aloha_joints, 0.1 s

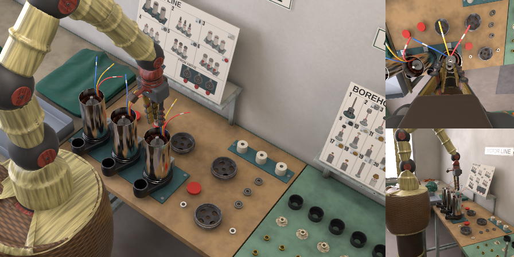R joints 8 -5 36 115 1 28 -4, 450 -58 313, 9 -1 -100, -10 -100 0, 20. Torso joints 387. Base. Camera -481 -851 1594, 56 39 -73, 60 -80 4
[0.145, -0.092, 0.636, 2.006, 0.017, 0.495, -0.061, 0.15, 0.387, 0.000, 0.000, 0.000]

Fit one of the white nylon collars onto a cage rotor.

[0.153, -0.071, 0.674, 2.012, 0.027, 0.420, -0.158, 0.11, 0.387, 0.000, 0.000, 0.000]
